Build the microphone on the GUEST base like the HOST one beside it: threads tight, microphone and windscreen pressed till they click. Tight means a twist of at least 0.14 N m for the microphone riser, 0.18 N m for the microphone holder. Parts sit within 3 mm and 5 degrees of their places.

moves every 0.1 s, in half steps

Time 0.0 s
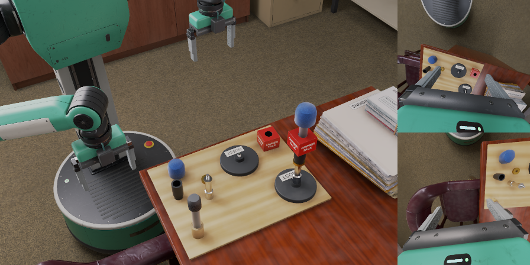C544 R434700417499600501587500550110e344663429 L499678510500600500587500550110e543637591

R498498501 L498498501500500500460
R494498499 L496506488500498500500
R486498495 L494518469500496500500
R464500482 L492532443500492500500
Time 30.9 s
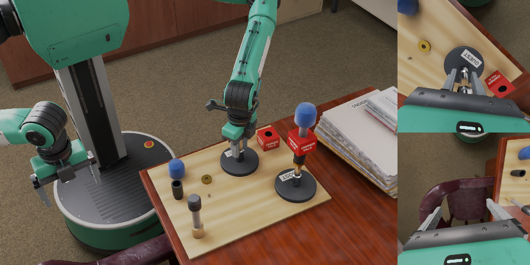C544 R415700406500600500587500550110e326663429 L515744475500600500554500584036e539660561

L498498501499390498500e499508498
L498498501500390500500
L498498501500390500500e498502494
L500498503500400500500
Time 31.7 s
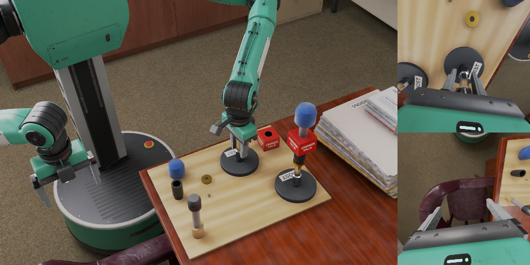C544 R415700406500600500587500550110e326663429 L515744475501600500448500585036e539661561

hold
L500498503500500500476
hold
L498500501500508500500
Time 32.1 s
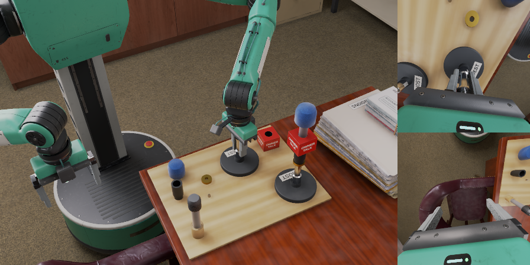C544 R415700406500600500587500550110e326663429 L515744475500600500448500585024e540662561

L498500501500546500500
L498500501500588500500e497496490
L498500501500606500500
L498500501500610500500
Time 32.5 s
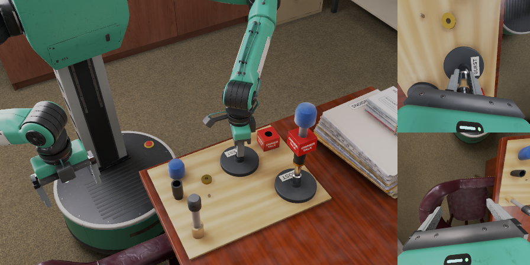C544 R415700406500600500587500550110e326663429 L515744475500600500489500599024e540661561

L500500500500610500500e498500494
L500500500500610500500
L500500500500610500500e497496490
L500500500500610500500
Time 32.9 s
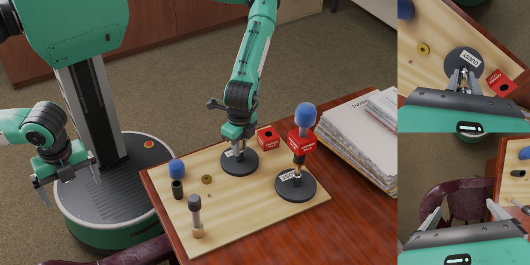C544 R415700406500600500587500550110e326663429 L515744476500600500574500567024e540660561

L499500498500610500500
L499500498500610500500e497496490
L499500498500610500500
L497500500500610500500
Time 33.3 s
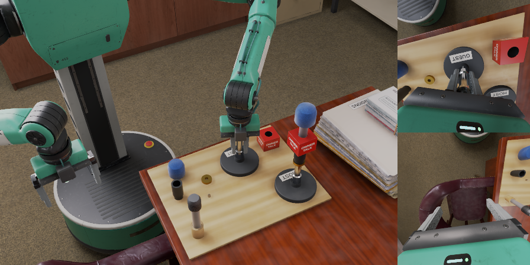C544 R415700406500600500587500550110e326663429 L515744476500600500600500490024e540659561

L497498500500610500500e498498494
L497498500500612500500
L497498500500610500500
L497498500500610500500e498498494
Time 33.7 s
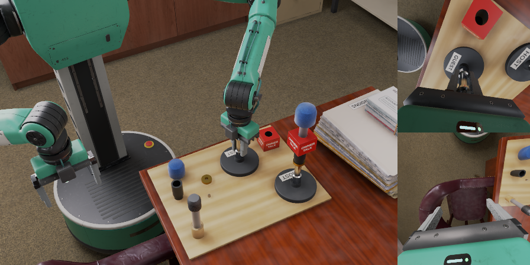C544 R415700406500600500587500550110e326663429 L515744476500600500567500426024e540659561

L497498500500610500500
L497498500500608500500
L497498500500610500500e498500494
L497498500500610500500
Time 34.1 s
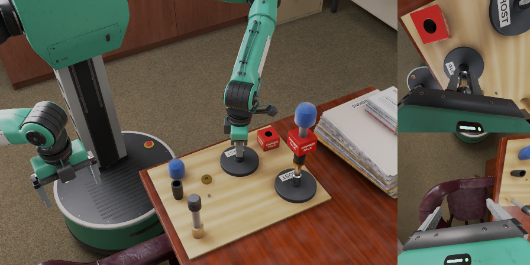C544 R415700406500600500587500550110e326663429 L515744475500600500490500400024e539659560

L497498500500608500500e498498494
L497498500500610500500
L497498500500612500500e498498494
L497498500500604500500
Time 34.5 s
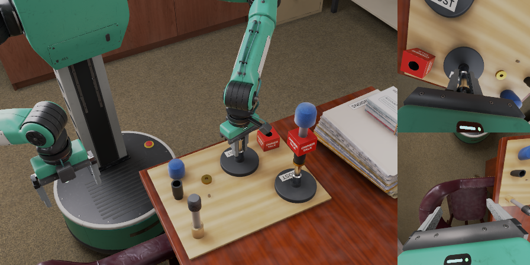C544 R415700406500600500587500550110e326663429 L515744475500600500414500450024e539658560

L498498501500562500500
L498498501500522500500
hold
hold
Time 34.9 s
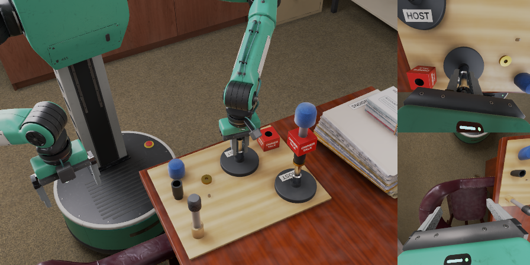C544 R415700406500600500587500550110e326663429 L515744475500600500403500476024e539658560

L498498501500500500512
hold
L497496500
hold
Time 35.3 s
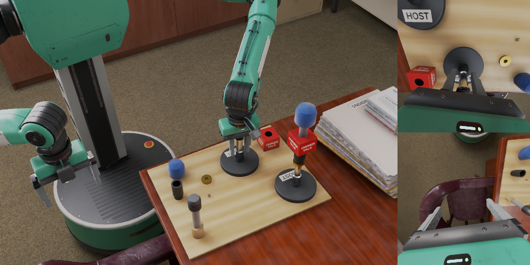C544 R415700406500600500587500550110e326663429 L515744475500600500403500476036e539658560

L498498501500492500500
L500498503500454500500e498500494
L500498503499414498500
L500498500499394498500e498502494
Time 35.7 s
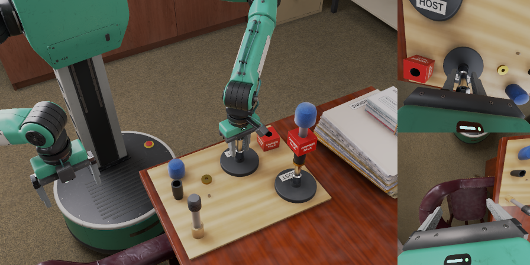C544 R415700406500600500587500550110e326662429 L515744475500600500417500445036e539658560

L498500501500392500500
L498498501500392500500e498504494
L500498503500392500500
L498496501500394500500e498502494
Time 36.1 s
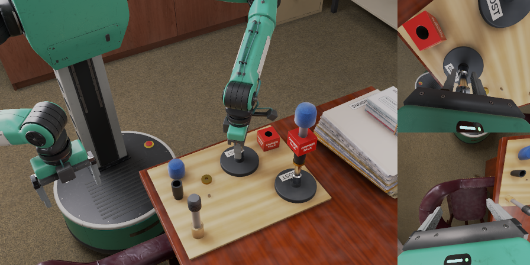C544 R415700406500600500587500550110e326663429 L515744475500600500474500403036e539659560

L500498503500394500500
L498498501499392498500
L498498501500392500500e498502494
L498498501500392500500
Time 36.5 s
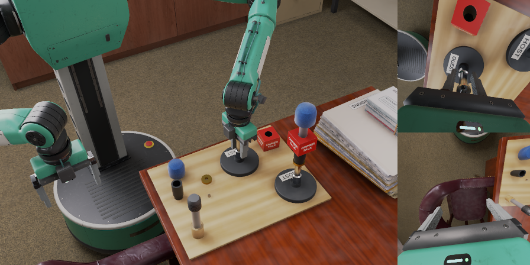C544 R415700406500600500587500550110e326663429 L515744475500600500561500421036e539659560

L498498501500392500500
L500500503500392500500e498504494
L500500503500394500500
L498498501499394498500
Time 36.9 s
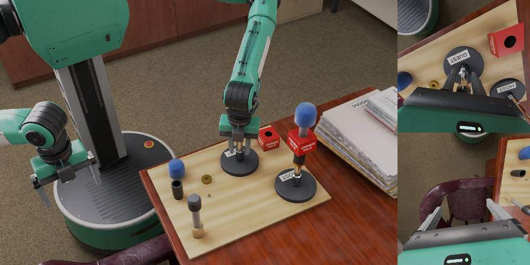C544 R415700406500600500587500550110e326663429 L515744475500600500598500481036e539659560

L498498501500392500500e498504494
L498498501498392501500
L498496501499392498500
L500498503500392500500e498502494
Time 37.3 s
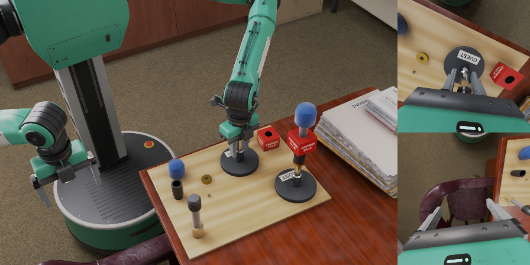C544 R415700406500600500587500550110e326663429 L515744475500600500581500559036e539660561

L498498501500392500500
L498498501500392500500
L498498501500396500500e499506498
L501498502499414498500
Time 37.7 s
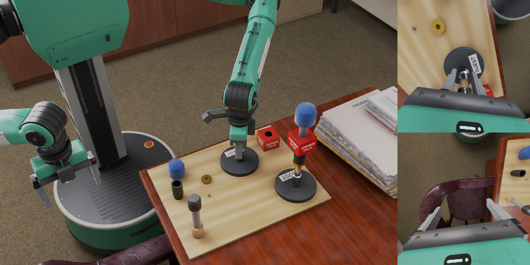C544 R415700406500600500587500550110e326663429 L515744475500600500503500600036e539661561

L498498501499438498500
L497498502500468500500
L498498501500490500500
hold
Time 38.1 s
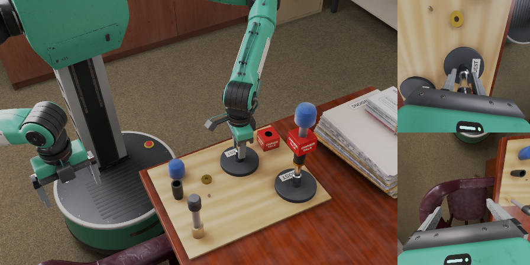C544 R415700406500600500587500550110e326663429 L515744475500600500474500596036e539661561

hold
L500498503500500500476
hold
L498498501
hold
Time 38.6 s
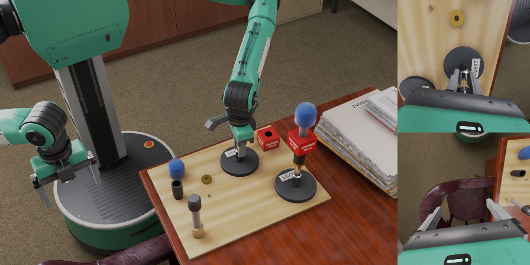C544 R415700406500600500587500550110e326663429 L515744475500600500474500596024e539661561

hold
L498502501
L498506501500508500500
L498506501500546500500e498502494
L498506501500586500500
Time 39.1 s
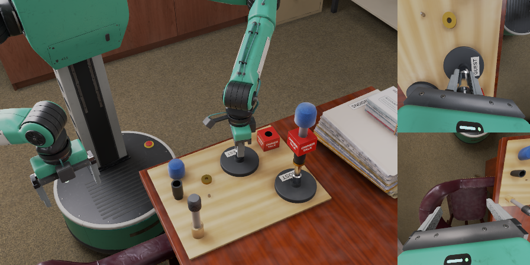C544 R415700406500600500587500550110e326663429 L515744475500600500497500600024e539661561

L498506501500606500500e497498490
L498506501500608500500
L498506501500608500500
L498506501500610500500e498500494
